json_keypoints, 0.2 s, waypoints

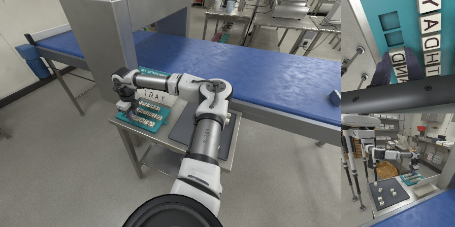R 740 208 30, 0 1 -100, 92 -40 0, 25. Base. Head 2 46. Camera 251 3 559, 70 2 -72, 3 -100 0
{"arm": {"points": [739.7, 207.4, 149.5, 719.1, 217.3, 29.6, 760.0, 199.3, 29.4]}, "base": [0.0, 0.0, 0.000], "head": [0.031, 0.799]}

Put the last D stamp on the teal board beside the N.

{"arm": {"points": [738.2, 207.7, 149.9, 715.4, 219.7, 29.8, 763.4, 197.9, 30.1]}, "base": [0.0, 0.1, -0.001]}
